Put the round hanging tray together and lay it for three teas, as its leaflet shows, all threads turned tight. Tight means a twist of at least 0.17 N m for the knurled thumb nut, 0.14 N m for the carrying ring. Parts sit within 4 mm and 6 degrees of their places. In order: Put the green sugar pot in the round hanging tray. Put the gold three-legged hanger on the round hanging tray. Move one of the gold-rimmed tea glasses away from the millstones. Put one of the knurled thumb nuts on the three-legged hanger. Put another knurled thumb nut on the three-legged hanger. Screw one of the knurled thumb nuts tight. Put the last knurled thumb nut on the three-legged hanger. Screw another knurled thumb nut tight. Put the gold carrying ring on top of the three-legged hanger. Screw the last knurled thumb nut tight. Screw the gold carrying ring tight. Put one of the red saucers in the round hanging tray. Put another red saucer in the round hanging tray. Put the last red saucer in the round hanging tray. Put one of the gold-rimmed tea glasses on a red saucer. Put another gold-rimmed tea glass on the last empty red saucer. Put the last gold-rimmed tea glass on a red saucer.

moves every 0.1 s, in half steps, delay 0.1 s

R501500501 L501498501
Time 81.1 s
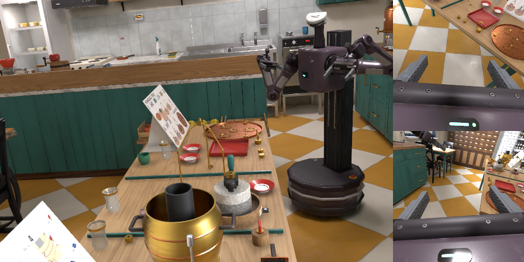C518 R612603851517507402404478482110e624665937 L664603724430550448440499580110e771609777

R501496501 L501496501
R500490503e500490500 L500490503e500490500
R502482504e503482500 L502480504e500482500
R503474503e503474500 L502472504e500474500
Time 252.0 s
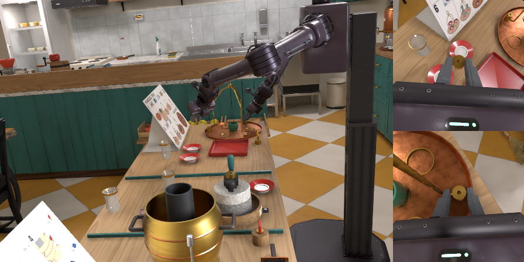C518 R552661771447579530549500587029e637555786 L485622661467571562588500547023e550548559

R501498499500408500500
R503498497500402500500
R503498497499400501500
R503500497499400501500
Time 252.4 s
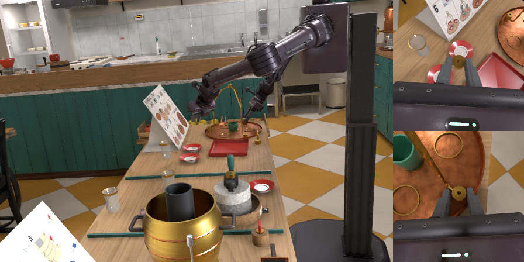C518 R553661771440579490483499598029e643548787 L486622661467571562588500547023e550548559

R503498497499404499500
R503496497499420499500e433506498
R501496499499438499487
R500496500500464500500
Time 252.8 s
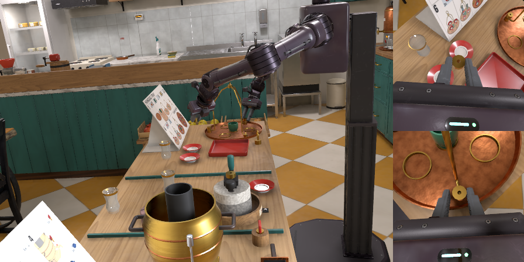C518 R553662771459579454426500567029e635549787 L485622661467571562588500547023e550548559

hold
R503498497
hold
hold
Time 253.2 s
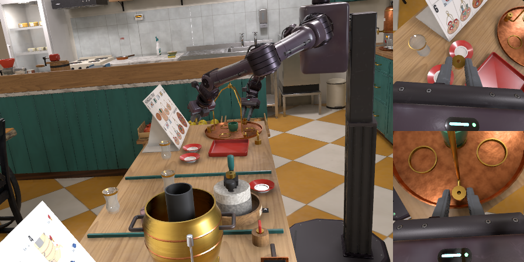C518 R553661770464579450420500559029e630549787 L486622661467571562588500547023e550548558

hold
hold
R503498497500504500500
R501500496500524500500
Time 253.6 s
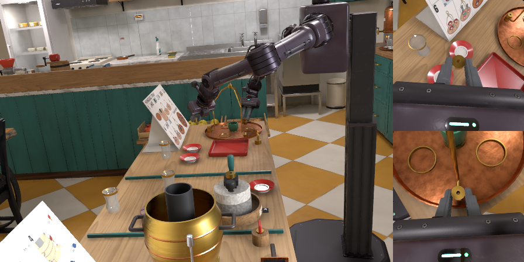C518 R553661771463579451420500560023e630549787 L485622661467571562588500547023e550548559

R500500497500550500492
R501500499500574500500
R501500499500590500500
R501500499500596500500
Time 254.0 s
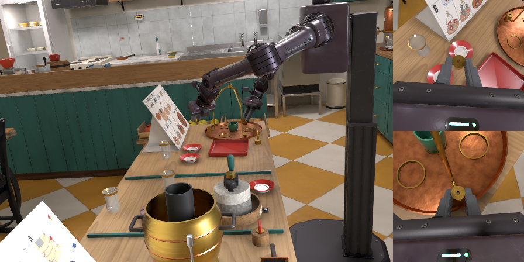C518 R553661771446579471453500588023e639548787 L486622661467571562588500547023e550548559

R501500499499596499500
R501500499499598499500
R501500499500596500500
R500500497500580500500
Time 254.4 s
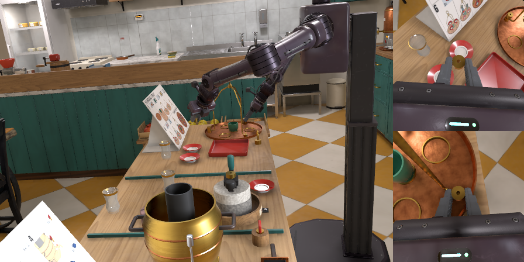C518 R553661771441579516525499597022e642550787 L485622661467571562588500547023e550548559

R500500497499562501510
R500500497499536501507e474516495
hold
hold
